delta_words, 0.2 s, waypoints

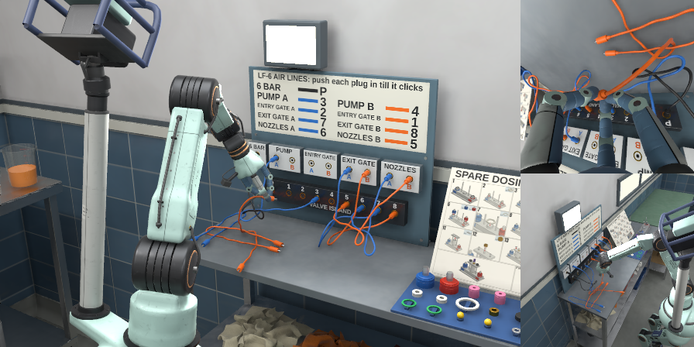R -4 653 1720, 45 89 9, -15 -2 99, 5, tips 0 -22 144, 3 1 145, -6 0 146. Base. Camera 1677, -1 32 95, 100 3 0

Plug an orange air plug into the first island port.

R right 14 down 4 away 30 tipaway 1 ccw 18 tipright 3 open 34t500530482i464480459m540481457 B500500500
